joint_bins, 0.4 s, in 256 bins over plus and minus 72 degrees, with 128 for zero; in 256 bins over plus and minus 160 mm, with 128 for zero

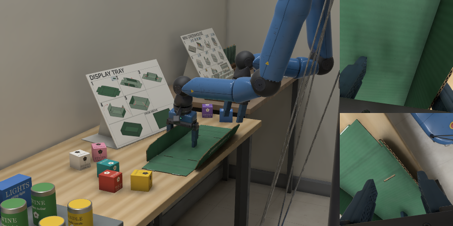R joints -33 -17 118 -2 -91 -25, 322 -71 91, 16 6 -98, -83 54 -11, 64. L joints -15 9 78 9 -81 -84, 484 68 21, 7 -18 -98, 99 -13 9, 90. Torso joints 782. Base. Camera -61 1821 653, 31 -91 -27, -95 -32 0

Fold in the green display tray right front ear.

130 110 135 126 137 170 20 128 128 128 128 128 128 244 128 128 128 128
